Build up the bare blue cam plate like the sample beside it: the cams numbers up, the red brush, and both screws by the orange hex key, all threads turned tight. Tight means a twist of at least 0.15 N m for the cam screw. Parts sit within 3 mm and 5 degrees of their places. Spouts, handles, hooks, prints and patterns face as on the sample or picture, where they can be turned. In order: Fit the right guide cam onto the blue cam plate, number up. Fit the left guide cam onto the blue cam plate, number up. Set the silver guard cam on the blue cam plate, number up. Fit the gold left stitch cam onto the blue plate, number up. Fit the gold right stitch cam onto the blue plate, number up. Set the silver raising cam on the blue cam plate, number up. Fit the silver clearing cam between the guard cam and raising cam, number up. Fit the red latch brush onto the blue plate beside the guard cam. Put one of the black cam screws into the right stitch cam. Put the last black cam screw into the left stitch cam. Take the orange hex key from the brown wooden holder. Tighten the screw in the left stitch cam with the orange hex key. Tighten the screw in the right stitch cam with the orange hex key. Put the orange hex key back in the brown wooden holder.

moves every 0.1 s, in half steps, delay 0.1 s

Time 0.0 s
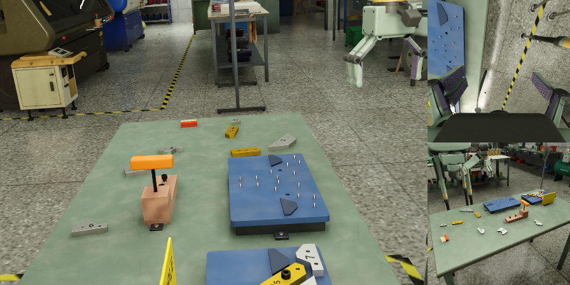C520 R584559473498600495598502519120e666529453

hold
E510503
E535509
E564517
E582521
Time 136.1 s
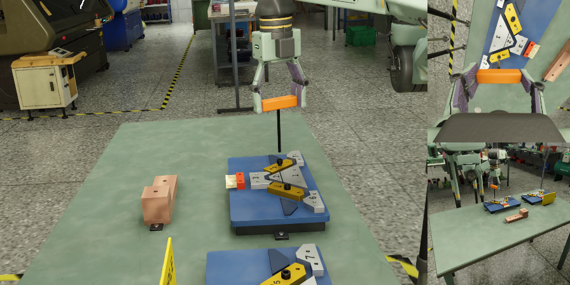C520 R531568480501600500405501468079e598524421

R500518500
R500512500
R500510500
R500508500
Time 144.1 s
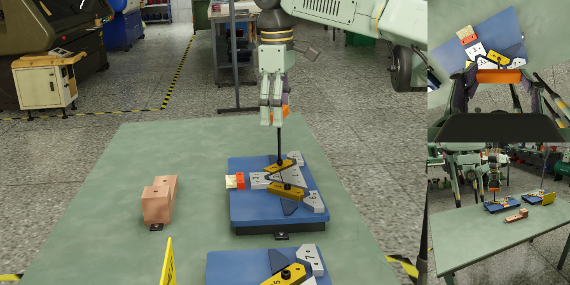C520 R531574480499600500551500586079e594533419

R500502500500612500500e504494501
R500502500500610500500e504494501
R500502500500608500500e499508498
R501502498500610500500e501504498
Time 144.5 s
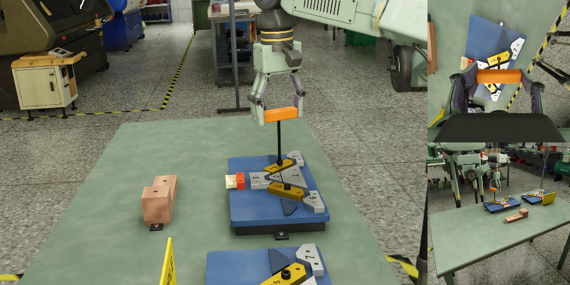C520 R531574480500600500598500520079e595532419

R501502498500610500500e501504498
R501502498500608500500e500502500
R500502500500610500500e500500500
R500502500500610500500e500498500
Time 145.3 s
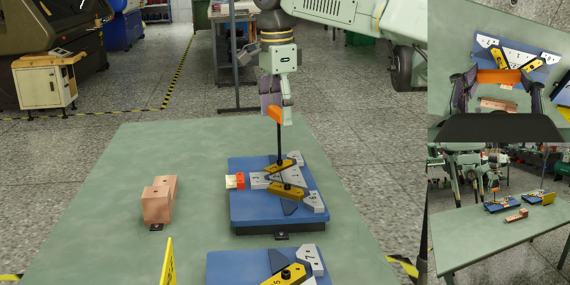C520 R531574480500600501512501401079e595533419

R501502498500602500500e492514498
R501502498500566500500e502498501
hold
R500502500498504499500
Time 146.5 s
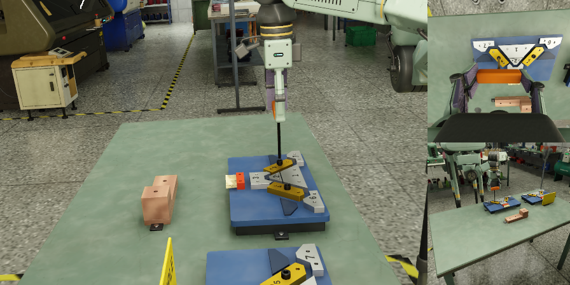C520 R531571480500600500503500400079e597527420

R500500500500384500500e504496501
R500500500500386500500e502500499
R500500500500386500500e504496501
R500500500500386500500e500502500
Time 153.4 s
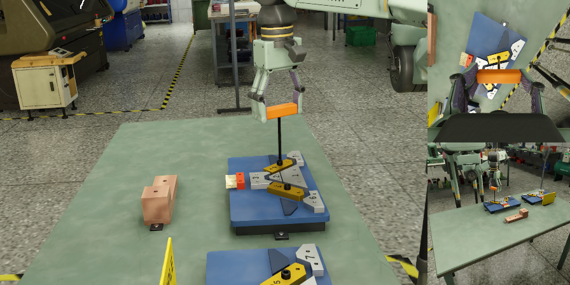C520 R531572480500600500587500549079e599524421

R500500500500384500500e500498500
R500500500500386500500e498504499
R500500500500386500500e501496502
R500500500500386500500e499496502
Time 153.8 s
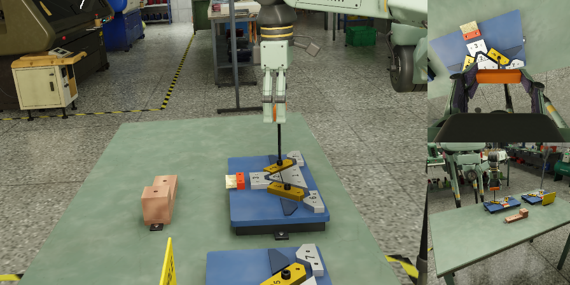C520 R531572480500600500519500598079e599524421

R500500500500384500500e496502499
R500500500500386500500e500500500
R500500500498386499500e499496502
R500500500498386499500e498502499
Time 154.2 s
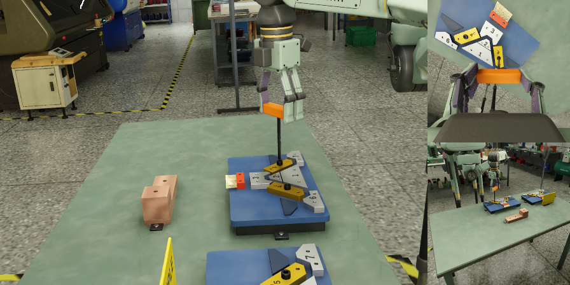C520 R531572480500600500438500579079e599523421

R500500500500386500500e500500500
R500500500500394500500e504498499
R502502499500422500500
R502504501500458500500e499506498
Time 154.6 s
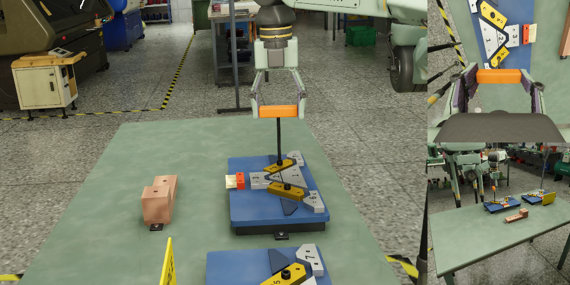C520 R531572480501600500400501506079e599523422

R500510500
R500514500500504500500
R500510500500548500500
R500502500500594500500
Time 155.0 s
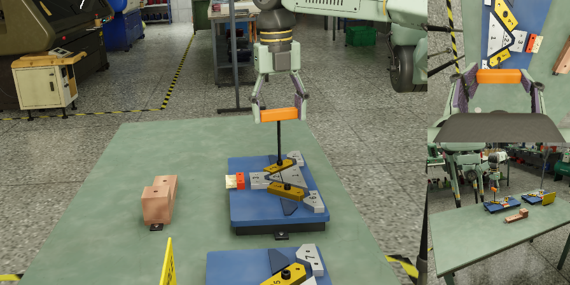C520 R531574480500600500401500490079e598525421

R500502500500614500500e478544490
R500502500500620500500e489524495
R500502500500618500500e496506499
R500502500500620500500e498504499
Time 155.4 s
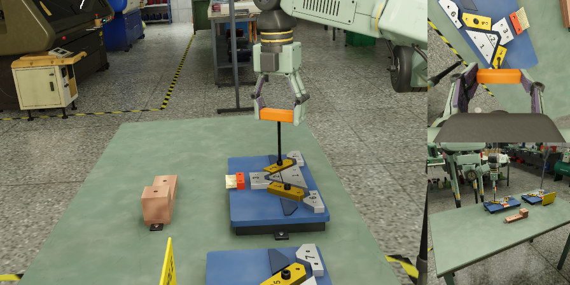C520 R531574480500600500422500562079e595533419

R500502500500616500500e500502500
R500502500500618500500e504494501
R500502500500618500500e504494501
R500502500500618500500e498504499
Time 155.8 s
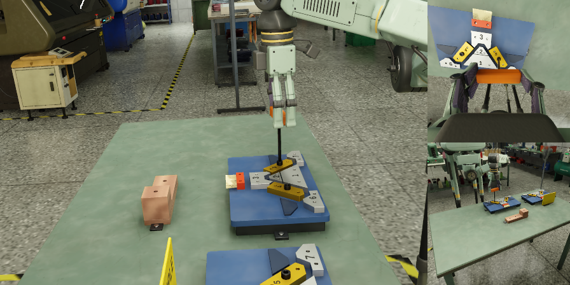C520 R531574480499600500500500600079e595533419

R500502500500620500500e498504499
R500502500500618500500e500502500
R500502500500620500500e500502500
R500502500500618500500e504494501
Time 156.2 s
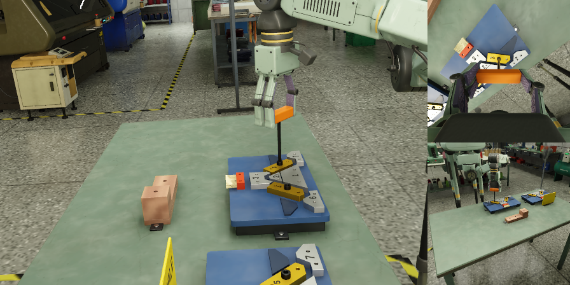C520 R531574480499600500578500563079e595533418

R500502500500620500500e504496499
R501502498500618500500e499508498
R501502498500620500500e498504499
R500502500500618500500e498502499
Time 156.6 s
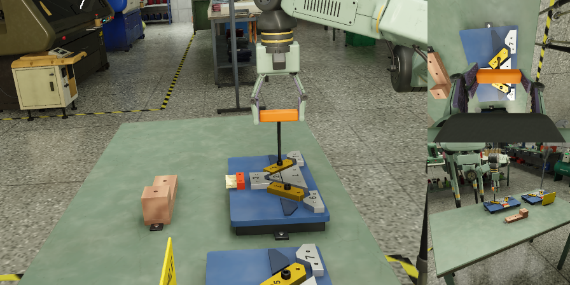C520 R531574480500600501598501479079e595534418

R500502500500616500500e498502499
R500502500500616500500e501494502
R501502498500618500500e504494501
R501502498500620500500e498504499
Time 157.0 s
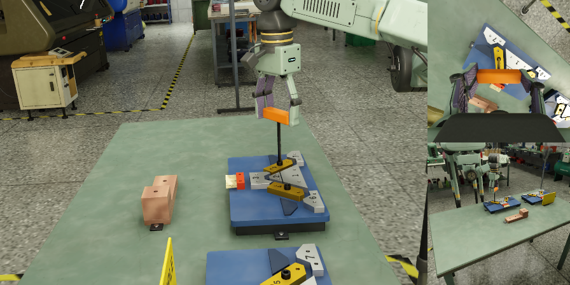C520 R531574480500600501546501411079e595533418

R500502500500620500500e483530495
R500502500500610500500e472544496
R500502500500568500500
hold
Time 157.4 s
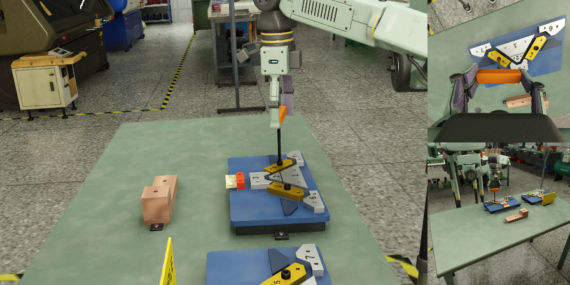C520 R532574480500600500461501408079e592538418

hold
hold
R498490499498494499500
R500480500498482499500
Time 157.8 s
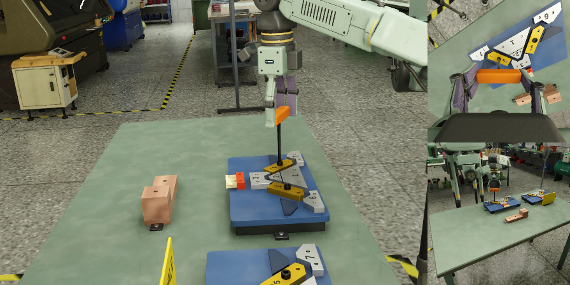C520 R532574480500600501451501413079e591540417

R500484500500444500500e517460507
R500494500500406500500e531446507
R500498500500388500500e532442511
R500498500500386500500e531442515
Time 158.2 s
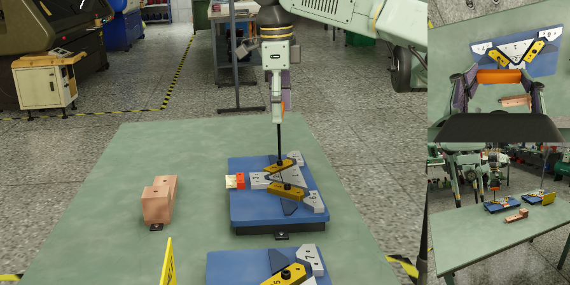C520 R531572480501600500489500401079e594532419

R500500500499384502500e522464510
R500500500499386502500e512486503
R500500500500388500500e506494502
R500498500500386500500e500500500
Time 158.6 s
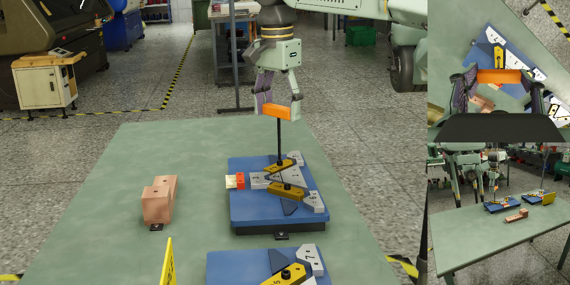C520 R531572480500600500568500427079e599524421

R500498500500384500500e498502499
R500500500500386500500e502496501
R500500500500386500500e500500500
R500500500500384500500e498504499
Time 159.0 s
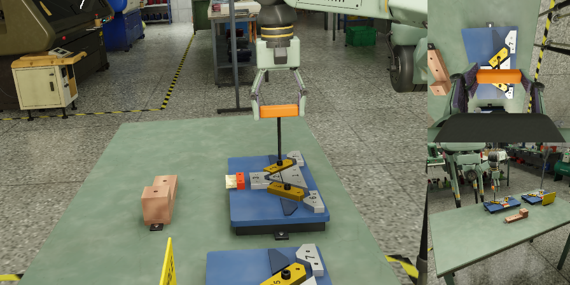C520 R531572480500600500600500504079e599524421

R498500499500384500500e499496502
R498500499500386500500e499496502
R500500500500388500500e498502499
R500500500500386500500e498500501
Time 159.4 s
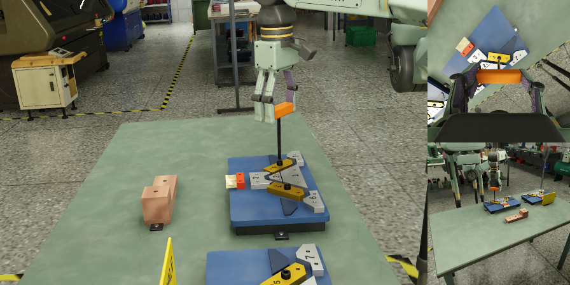C520 R531572480499600500569500572079e599523421

R500500500500386500500e501494502
R500500500500384500500e498502499
R500500500500386500500e493512496
R500500500500388500500e496504499
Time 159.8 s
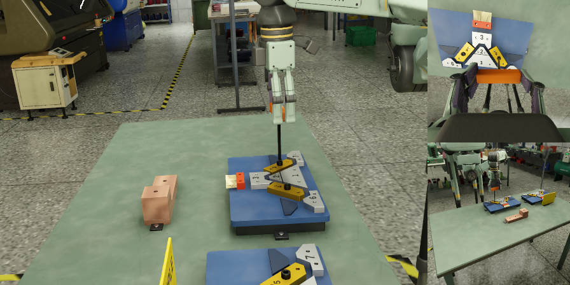C520 R531572480500600500479500598079e599523421

R500500500500386500500e499496502
R502498501500384500500e498504499
R501500498500386500500e498504499
R500500500500390500500e501496502
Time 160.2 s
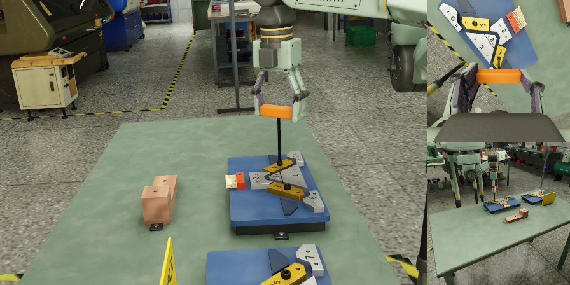C520 R531572480500600500413500549079e598524421

R500502500500424500500
R500504500500458500500
R500510500500484500500
R500514500500504500500
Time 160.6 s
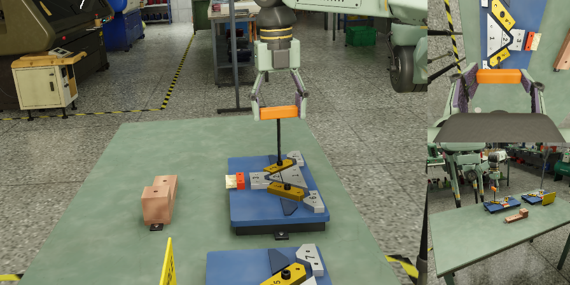C520 R531573480500600500400500492079e599522422

R500510500500546500500
R500502500500588500500e481540486
R500502500500606500500e480540488
R500502500500612500500e478544490
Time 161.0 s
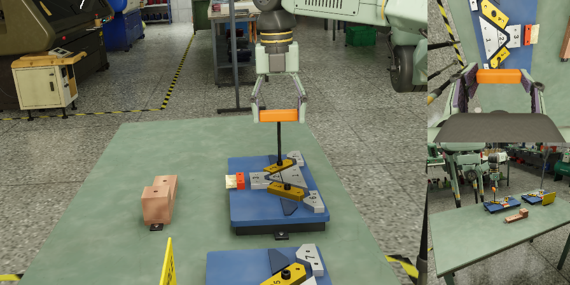C520 R531574480500600500403500523079e597527420

R500502500500612500500e489524495
R500502500500612500500e496508499
R500502500500610500500e501504498
R500502500500612500500e500500500
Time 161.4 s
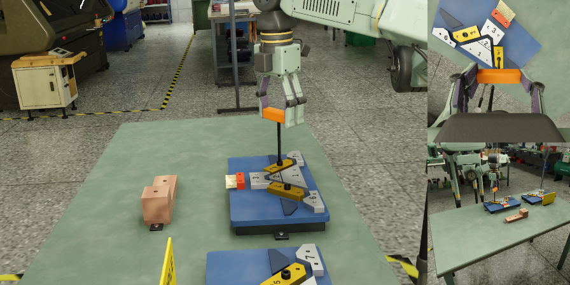C520 R531575480500600500451500587079e595533419

R500502500500610500500e498504499
R500502500500612500500e502498501
R500502500500612500500e500502500
R500502500500608500500e501504498
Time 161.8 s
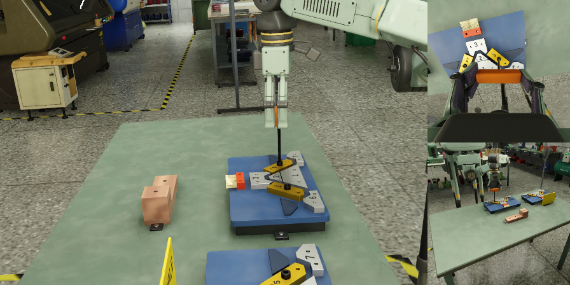C520 R531575480500600500533500594079e595533419

R500502500500610500500e501502498
R500502500500610500500e499508498
R501502498500610500500e502502499
R501502498500610500500e506492502
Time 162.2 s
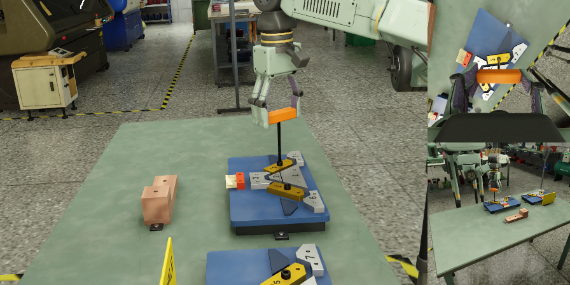C520 R531575480499600500591500540079e594534418

R500502500500608500500e500500500
R500502500500610500500e500498500
R500502500500610500500e498502499
R501502498500608500500e500500500
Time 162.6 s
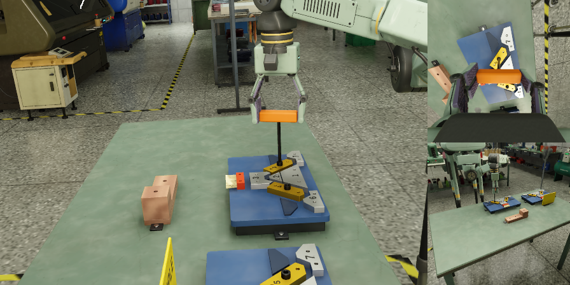C520 R531575480500600501592500460079e595533418

R500502500500590500500e498504499
R500502500500568500500e506490502
R500502500500542500500
Re501494502
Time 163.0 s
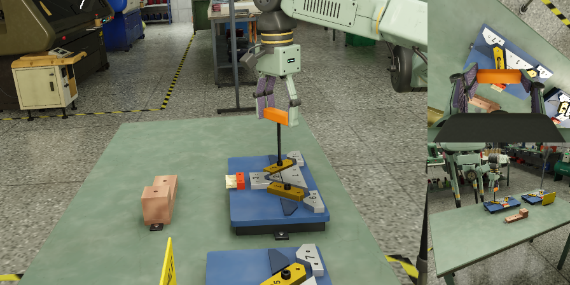C520 R531575480500600501547501412079e595533419

hold
hold
R500498500500496500500
R500494500500490500500
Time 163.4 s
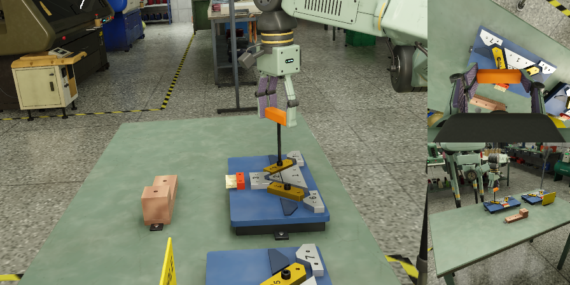C520 R532575480500600501541501409079e596532419

R498484499
R496476499500492500500
R489472495498478499500
R478474490498460499500e500462515
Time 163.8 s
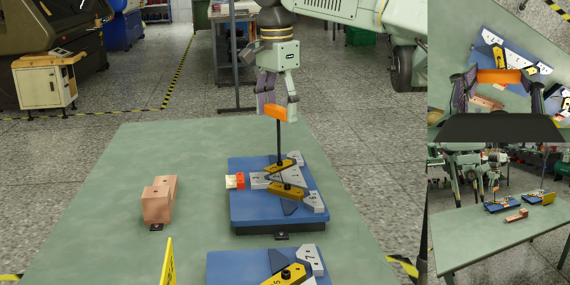C520 R531572480500600501546501411079e596530419

R465476484500440500500e501454519
R454478479500424500500e487472515
R449480475500412500500e476486512
R451488476498410499500e473496509
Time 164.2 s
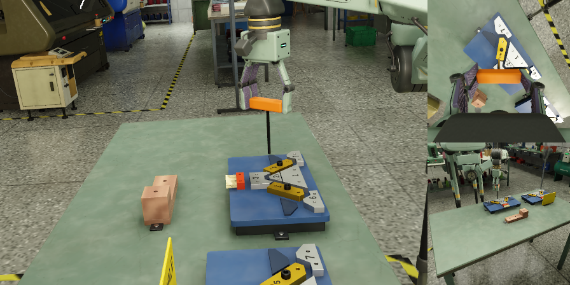C520 R524566477500600501579500439079e594523423

R453490476498410501500e475494510
R456492479498410501500e478488513
R455494481498408501500e475498510
R458496480499408502500e478494511
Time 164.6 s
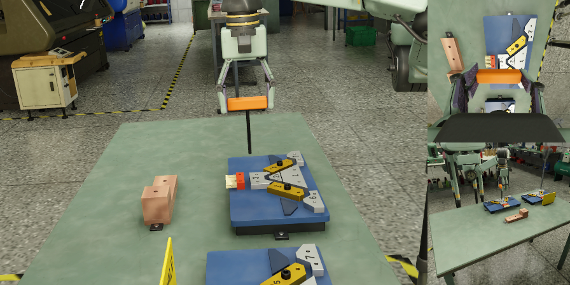C520 R513564472501600500600499504079e589521425

R458496480499406502500e475502508
R460496481500408500500
R459498482498408499500e472502511
R459498482498408501500e472504511
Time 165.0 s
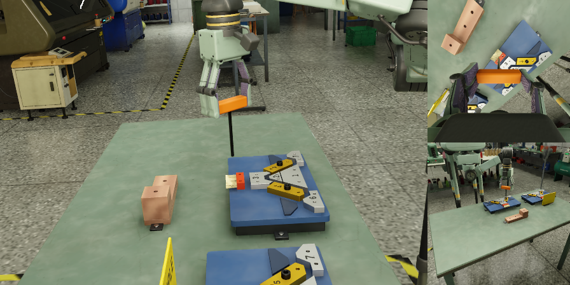C520 R504563467500600501574499567079e583521427

R460498481498406501500e477494514
R460498481499408502500e476498512
R460498481499408502500e472506511
R460502481498410499500e473498515
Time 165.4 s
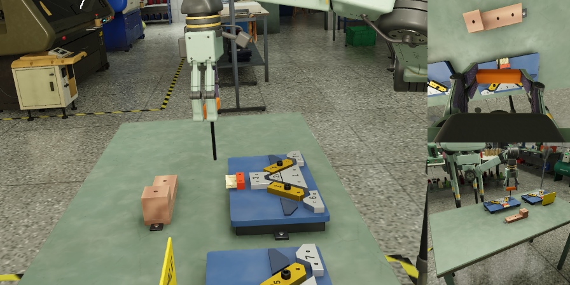C520 R495563463500600500513500599079e577521430

R458502480498406499500e473488522
R456500479499408502500e470500517
R454502479499406502500e465514515
R452506478498410501500e466508520
